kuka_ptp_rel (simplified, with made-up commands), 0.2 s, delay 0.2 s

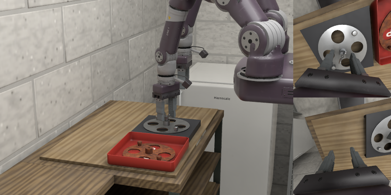R joints 4 26 27 109 0 19 -4, 393 -213 141, -1 0 -100, 0 100 0, 50. L joints -28 41 28 92 0 20 1, 400 5 76, -1 0 -100, 46 89 0, 49. Torso joints 855. Base. Camera -52 1535 601, 31 -91 -27, -95 -32 -1

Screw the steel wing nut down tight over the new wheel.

R: PTP_REL {A1 0.04, A2 -0.01, A3 0.01, A4 0.02, A5 0.03, A6 -0.02, A7 -0.07}
L: PTP_REL {A1 -0.84, A2 -0.82, A3 -0.17, A4 0.51, A5 -0.02, A6 0.47, A7 0.86}
L: GRIP(52.4)
